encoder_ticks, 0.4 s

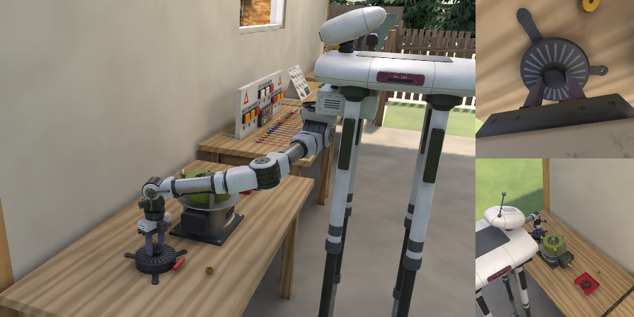R joints -80 81 98 66 94 78 28, 678 454 57, 1 0 -100, -27 -96 0, 41. Torso joints 669. Base. Camera -17 1576 850, 32 -89 -33, -94 -35 3
1142,2975,3166,2799,3121,2938,2370,41,669,0,0,2048

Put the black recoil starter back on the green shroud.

1128,3023,3140,2835,3092,2981,2356,29,669,0,0,2048
